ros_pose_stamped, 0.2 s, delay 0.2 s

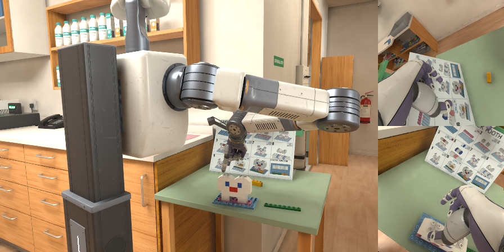R 408 -60 142, -10 27 -96, 93 36 0, 45, tips 15 6 124, 15 88 125, 7 43 69, -10 41 61, -22 40 55. L 699 39 282, 0 0 -100, -51 86 0, 28, tips 16 -17 124, 15 -76 125, 6 -43 74, -10 -40 66, -21 -39 59. Base. Camera -473 -663 447, 74 66 -14, 67 -74 -3
right_pose: {position: {x: 0.4084, y: -0.0598, z: 0.1424}, orientation: {x: -0.559, y: -0.816, z: -0.083, w: 0.119}}
right_gripper: {position: 0.0446}
right_thumb: {thumb_x: 0.0150, thumb_y: 0.0060, thumb_z: 0.1244}
right_index: {index_x: 0.0148, index_y: 0.0882, index_z: 0.1254}
right_middle: {middle_x: 0.0067, middle_y: 0.0429, middle_z: 0.0693}
right_ring: {ring_x: -0.0102, ring_y: 0.0409, ring_z: 0.0610}
right_little: {little_x: -0.0220, little_y: 0.0400, little_z: 0.0550}
left_pose: {position: {x: 0.6992, y: 0.0391, z: 0.2822}, orientation: {x: 0.267, y: -0.964, z: 0.001, w: 0.001}}
left_gripper: {position: 0.0278}
left_thumb: {thumb_x: 0.0156, thumb_y: -0.0170, thumb_z: 0.1240}
left_index: {index_x: 0.0152, index_y: -0.0765, index_z: 0.1254}
left_middle: {middle_x: 0.0057, middle_y: -0.0431, middle_z: 0.0740}
left_ring: {ring_x: -0.0099, ring_y: -0.0398, ring_z: 0.0661}
left_little: {little_x: -0.0211, little_y: -0.0395, little_z: 0.0592}
base: {forward: 0.0000, left: 0.0000, turn_left: 0.000}

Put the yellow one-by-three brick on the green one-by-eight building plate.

right_pose: {position: {x: 0.4925, y: -0.0653, z: 0.1563}, orientation: {x: -0.376, y: -0.919, z: -0.045, w: 0.109}}
right_thumb: {thumb_x: 0.0150, thumb_y: 0.0064, thumb_z: 0.1243}
right_index: {index_x: 0.0146, index_y: 0.0878, index_z: 0.1249}
right_middle: {middle_x: 0.0059, middle_y: 0.0435, middle_z: 0.0733}
right_ring: {ring_x: -0.0102, ring_y: 0.0409, ring_z: 0.0630}
right_little: {little_x: -0.0210, little_y: 0.0396, little_z: 0.0583}
left_pose: {position: {x: 0.6998, y: 0.0393, z: 0.2817}, orientation: {x: 0.267, y: -0.964, z: 0.001, w: 0.001}}
left_thumb: {thumb_x: 0.0156, thumb_y: -0.0172, thumb_z: 0.1240}
left_index: {index_x: 0.0151, index_y: -0.0771, index_z: 0.1253}
left_middle: {middle_x: 0.0057, middle_y: -0.0431, middle_z: 0.0742}
left_ring: {ring_x: -0.0099, ring_y: -0.0399, ring_z: 0.0656}
left_little: {little_x: -0.0216, little_y: -0.0394, little_z: 0.0586}
base: {forward: -0.0001, left: 0.0000, turn_left: 0.000}
